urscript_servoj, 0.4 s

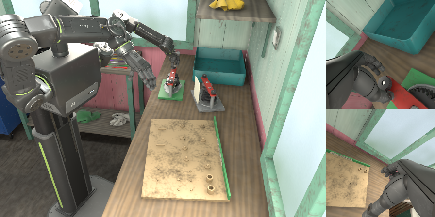R joints 153 17 -113 109 110 -69 83, 425 8 416, 0 0 -100, 100 0 0, 81, tips 13 -10 103, 18 89 104, 3 90 105, -11 90 102, -24 88 86. L joints 56 118 -86 98 60 -54 91, 217 721 127, 0 0 -100, 0 -100 0, 44, tips 12 -8 105, 20 -65 106, 5 -65 105, -8 -34 56, -18 -33 50. Torso joints 751. Base. Camera 878 -688 883, -38 72 -57, 88 47 0
servoj([2.6634, 0.3034, -1.9802, 1.8980, 1.9147, -1.2029, 1.4411]) # right
rq_move(0) # right
set_thumb([0.013, -0.010, 0.103]) # right
set_index([0.018, 0.089, 0.104]) # right
set_middle([0.003, 0.090, 0.105]) # right
set_ring([-0.011, 0.090, 0.102]) # right
set_little([-0.024, 0.088, 0.086]) # right
servoj([0.9733, 2.0534, -1.5093, 1.7039, 1.0452, -0.9392, 1.5892]) # left
rq_move(115) # left
set_thumb([0.012, -0.008, 0.105]) # left
set_index([0.020, -0.065, 0.106]) # left
set_middle([0.005, -0.065, 0.105]) # left
set_ring([-0.008, -0.034, 0.056]) # left
set_little([-0.018, -0.033, 0.050]) # left
set_torso([0.751])
set_base([0.000, 0.000, 0.0000])

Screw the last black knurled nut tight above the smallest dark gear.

servoj([0.9685, 2.0348, -1.4866, 1.7116, 1.0474, -1.0448, 1.7018]) # left
rq_move(137) # left
set_thumb([0.013, -0.014, 0.104]) # left
set_index([0.020, -0.064, 0.106]) # left
set_middle([0.005, -0.064, 0.105]) # left
set_ring([-0.009, -0.034, 0.056]) # left
set_little([-0.018, -0.033, 0.051]) # left
